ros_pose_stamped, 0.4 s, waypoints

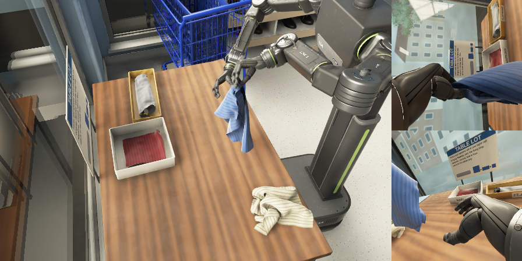R 482 -135 950, -1 88 -47, 100 5 7, 56, tips 13 5 104, 18 74 105, 3 73 105, -11 74 102, -23 73 92. L 520 124 1213, 55 45 -70, -76 62 -21, 0, tips 12 -32 106, 14 -43 105, 3 -40 106, -11 -39 102, -24 -40 92. Base. Camera 793 921 1906, -11 -67 -74, -98 19 -3
right_pose: {position: {x: 0.4819, y: -0.1346, z: 0.9502}, orientation: {x: -0.578, y: -0.633, z: -0.375, w: 0.354}}
right_gripper: {position: 0.0562}
right_thumb: {thumb_x: 0.0126, thumb_y: 0.0048, thumb_z: 0.1041}
right_index: {index_x: 0.0176, index_y: 0.0736, index_z: 0.1052}
right_middle: {middle_x: 0.0033, middle_y: 0.0735, middle_z: 0.1049}
right_ring: {ring_x: -0.0109, ring_y: 0.0736, ring_z: 0.1019}
right_little: {little_x: -0.0225, little_y: 0.0728, little_z: 0.0923}
left_pose: {position: {x: 0.5202, y: 0.1238, z: 1.2133}, orientation: {x: -0.432, y: 0.816, z: 0.073, w: 0.378}}
left_gripper: {position: 0.0000}
left_thumb: {thumb_x: 0.0123, thumb_y: -0.0319, thumb_z: 0.1060}
left_index: {index_x: 0.0142, index_y: -0.0432, index_z: 0.1054}
left_middle: {middle_x: 0.0032, middle_y: -0.0395, middle_z: 0.1059}
left_ring: {ring_x: -0.0109, ring_y: -0.0389, ring_z: 0.1023}
left_little: {little_x: -0.0236, little_y: -0.0397, little_z: 0.0921}
base: {forward: 0.0000, left: 0.0000, turn_left: 0.000}

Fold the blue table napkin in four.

right_pose: {position: {x: 0.4792, y: -0.1359, z: 0.9510}, orientation: {x: -0.583, y: -0.643, z: -0.364, w: 0.338}}
right_gripper: {position: 0.0559}
right_thumb: {thumb_x: 0.0129, thumb_y: 0.0046, thumb_z: 0.1044}
right_index: {index_x: 0.0172, index_y: 0.0742, index_z: 0.1057}
right_middle: {middle_x: 0.0034, middle_y: 0.0736, middle_z: 0.1048}
right_little: {little_x: -0.0232, little_y: 0.0753, little_z: 0.0918}
left_pose: {position: {x: 0.5165, y: 0.1219, z: 1.2100}, orientation: {x: -0.454, y: 0.815, z: 0.033, w: 0.358}}
left_gripper: {position: 0.0001}
left_thumb: {thumb_x: 0.0149, thumb_y: -0.0563, thumb_z: 0.0964}
left_index: {index_x: 0.0166, index_y: -0.0297, index_z: 0.0997}
left_middle: {middle_x: 0.0040, middle_y: -0.0331, middle_z: 0.1026}
left_ring: {ring_x: -0.0108, ring_y: -0.0386, ring_z: 0.1021}
left_little: {little_x: -0.0233, little_y: -0.0404, little_z: 0.0920}
base: {forward: 0.0001, left: 0.0000, turn_left: 0.000}
